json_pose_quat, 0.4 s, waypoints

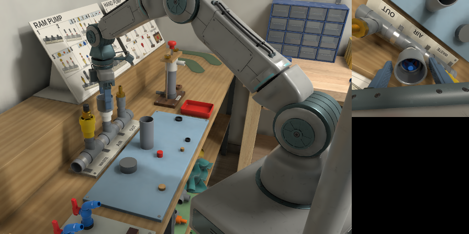R 693 133 954, 0 0 -100, -96 29 0, 70. Base. Camera -204 589 1433, 67 -57 -48, -64 -77 4
{"arm": {"position": [0.693, 0.133, 0.954], "rotation": [0.000, 0.596, -0.803, 0.000], "gripper": 0.070}, "base": [0.000, 0.000, 0.000]}

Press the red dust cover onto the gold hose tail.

{"arm": {"position": [0.692, 0.134, 0.965], "rotation": [0.001, 0.610, -0.792, 0.000]}, "base": [0.000, 0.000, 0.001]}
